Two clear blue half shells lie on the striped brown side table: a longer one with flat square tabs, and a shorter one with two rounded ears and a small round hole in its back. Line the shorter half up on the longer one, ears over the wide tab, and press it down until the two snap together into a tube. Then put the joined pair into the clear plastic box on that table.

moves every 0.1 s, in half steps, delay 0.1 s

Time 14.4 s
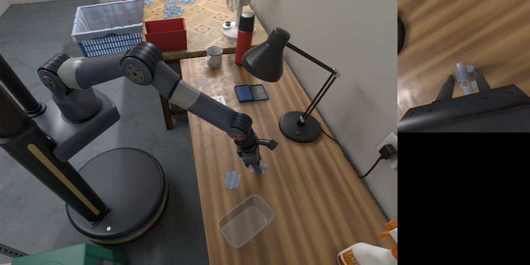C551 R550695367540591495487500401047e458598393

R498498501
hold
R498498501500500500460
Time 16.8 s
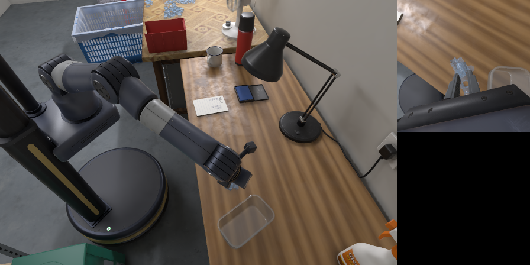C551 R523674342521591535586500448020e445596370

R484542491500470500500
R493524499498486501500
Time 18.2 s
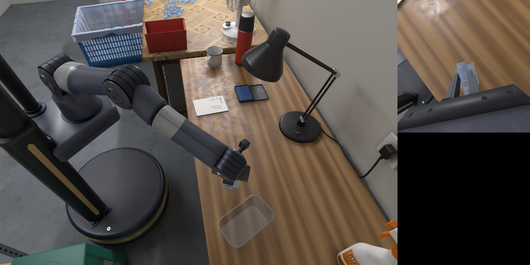C551 R523688355512591539596500471020e450602373

R499516503
R498512501
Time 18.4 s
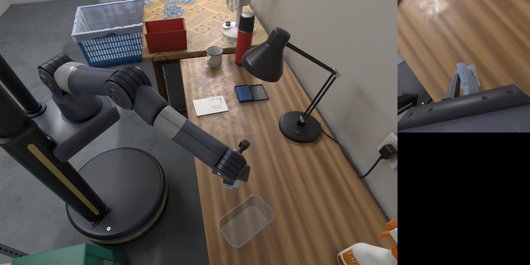C551 R523689355512591539596500471020e450603373

R500510500
R500510500
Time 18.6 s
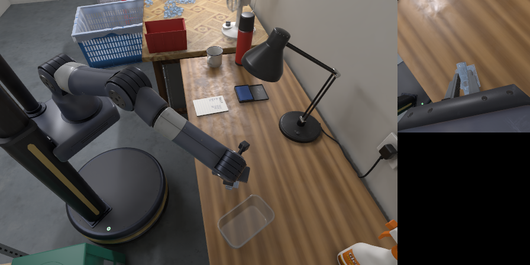C551 R523691355512591539596500471020e450604373

R498510501
R499510503
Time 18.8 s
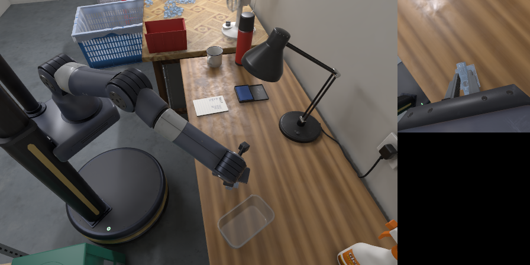C551 R523692355512591539596500471020e450605373

R499510503
R499514503
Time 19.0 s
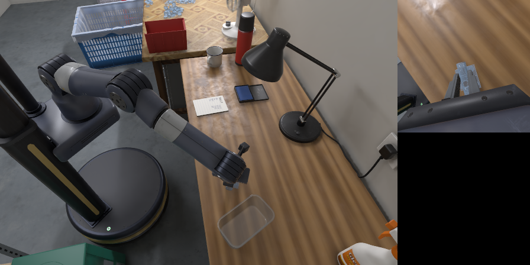C551 R523692355512591539596500471020e450605373

hold
R498512505
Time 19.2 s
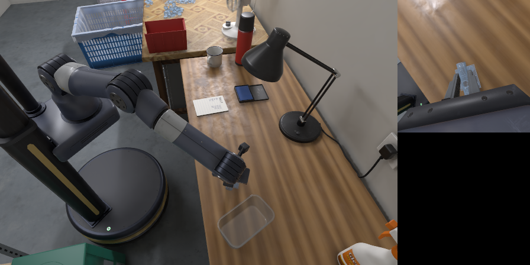C551 R523692355512591539596500471020e450605373

R497506504
R496500502
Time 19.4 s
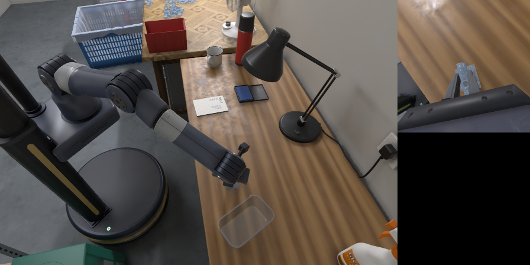C551 R523692355512591539596500471020e450605373

hold
R498500501
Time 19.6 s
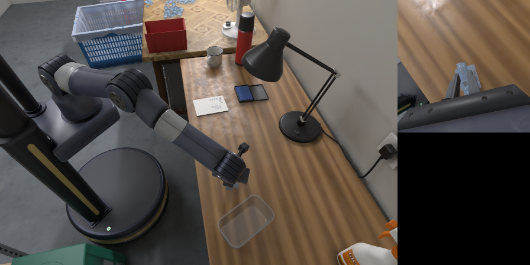C551 R523692355512591539596500471020e450605373

hold
hold
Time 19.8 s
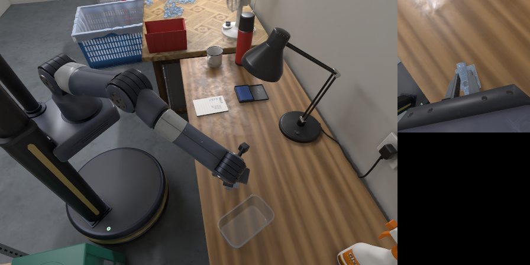C551 R523692355512591539596500471020e450605373

R499498503500500500540
R499498503500500500540
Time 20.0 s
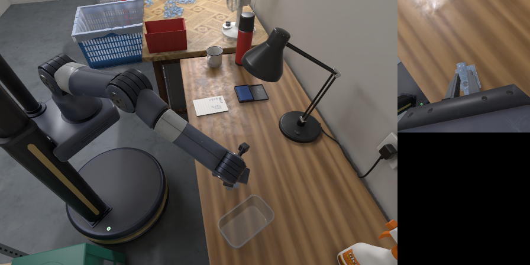C551 R523692355512591539596500471020e450605373

R498498501500500500540
R498498501500500500540
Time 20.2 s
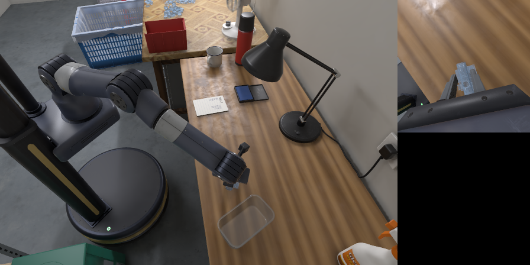C551 R523692355512591539596500471037e450605373

R498498501500500500540
R498498501500500500540
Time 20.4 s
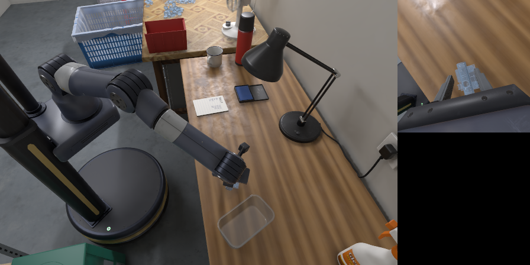C551 R523692355512591539596500471055e450605373

R498498501500500500540
R500498500500500500540
